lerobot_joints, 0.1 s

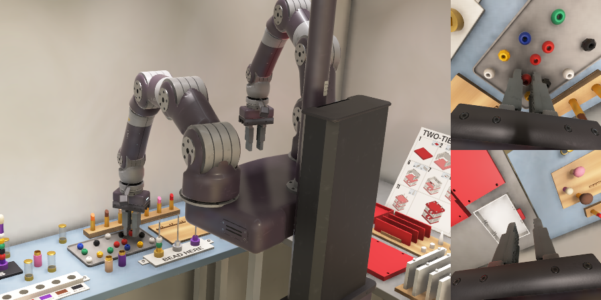R joints 25 10 40 94 0 36 0, 386 -337 240, -1 0 -100, 41 91 0, 26. L joints -17 62 22 69 1 26 -46, 494 52 37, 0 -1 -100, 89 45 0, 16. Torso joints 811. Base. Camera -883 1168 902, 64 -69 -33, -72 -69 5
{"right_j1.pos": 24.5, "right_j2.pos": 10.1, "right_j3.pos": 40.1, "right_j4.pos": 94.4, "right_j5.pos": 0.1, "right_j6.pos": 35.7, "right_j7.pos": -0.3, "right_grip.pos": 27, "left_j1.pos": -17.3, "left_j2.pos": 62.3, "left_j3.pos": 22.3, "left_j4.pos": 69.3, "left_j5.pos": 0.9, "left_j6.pos": 26.1, "left_j7.pos": -46.4, "left_grip.pos": 17, "t1.pos": 811.1, "forward.pos": 0.0, "left.pos": 0.0, "turn_left.pos": 0.0}

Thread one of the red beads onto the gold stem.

{"right_j1.pos": 24.5, "right_j2.pos": 10.1, "right_j3.pos": 40.1, "right_j4.pos": 94.4, "right_j5.pos": 0.0, "right_j6.pos": 35.6, "right_j7.pos": -0.3, "right_grip.pos": 27, "left_j1.pos": -17.4, "left_j2.pos": 55.1, "left_j3.pos": 22.2, "left_j4.pos": 74.0, "left_j5.pos": 0.3, "left_j6.pos": 28.9, "left_j7.pos": -42.4, "left_grip.pos": 10, "t1.pos": 811.1, "forward.pos": 0.0, "left.pos": 0.0, "turn_left.pos": 0.0}
